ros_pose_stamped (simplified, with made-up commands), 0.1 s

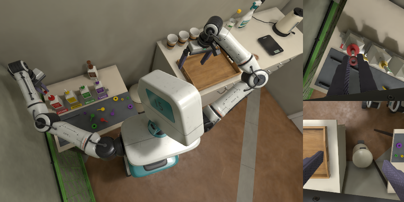R 360 -289 521, 0 0 -100, 0 100 0, 128. L 528 564 254, 0 0 -100, 69 -72 0, 17. Base. Camera -61 159 1231, 34 -22 -91, -29 -95 12
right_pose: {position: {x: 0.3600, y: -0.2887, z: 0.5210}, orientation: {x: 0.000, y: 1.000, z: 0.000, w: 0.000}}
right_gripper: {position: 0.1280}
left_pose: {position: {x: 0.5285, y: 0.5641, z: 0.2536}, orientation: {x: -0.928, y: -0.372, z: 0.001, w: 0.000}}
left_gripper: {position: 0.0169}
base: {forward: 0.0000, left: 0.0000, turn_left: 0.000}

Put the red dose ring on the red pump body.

left_pose: {position: {x: 0.5272, y: 0.5649, z: 0.2357}, orientation: {x: -0.928, y: -0.373, z: 0.001, w: -0.001}}
left_gripper: {position: 0.0121}
base: {forward: -0.0002, left: 0.0000, turn_left: 0.000}
